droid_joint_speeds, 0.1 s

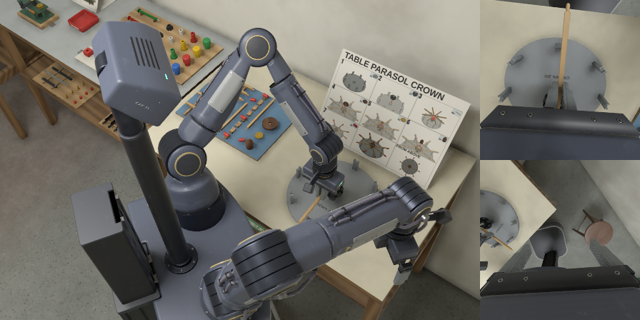R joints 1 8 6 100 -21 75 19, 404 -262 331, 0 0 -100, -15 -99 0, 110. L joints 3 50 28 109 -58 50 -83, 417 73 90, 0 0 -100, -51 86 0, 7. Torso joints 588. Base. Camera 3 -648 1364, 15 59 -80, 94 -34 -8

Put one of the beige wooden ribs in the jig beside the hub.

[0.00, 0.00, 0.00, 0.00, 0.00, 0.00, 0.00, 0.00, -0.04, 0.06, -0.01, -0.06, -0.01, 0.01, 0.02, 1.00, 0.001, 0.000, 0.000, 0.00]
